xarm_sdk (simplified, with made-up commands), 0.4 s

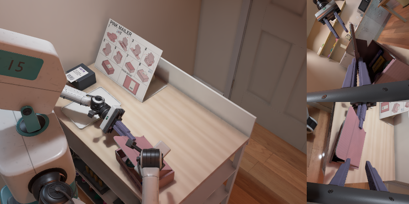R 421 -157 231, 31 49 -82, 88 17 44, 46. L 419 37 131, 19 -98 -9, -61 -5 -79, 6. Base. Camera 62 -796 1274, 34 61 -71, 87 -49 0
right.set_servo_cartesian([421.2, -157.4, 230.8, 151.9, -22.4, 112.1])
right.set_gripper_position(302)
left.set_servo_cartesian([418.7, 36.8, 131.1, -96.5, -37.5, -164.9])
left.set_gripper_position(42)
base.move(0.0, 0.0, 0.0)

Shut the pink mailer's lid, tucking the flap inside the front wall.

right.set_servo_cartesian([408.6, -61.5, 226.0, 159.9, -7.0, 99.5])
left.set_servo_cartesian([418.6, 37.2, 131.0, -96.1, -37.6, -165.2])
left.set_gripper_position(0)
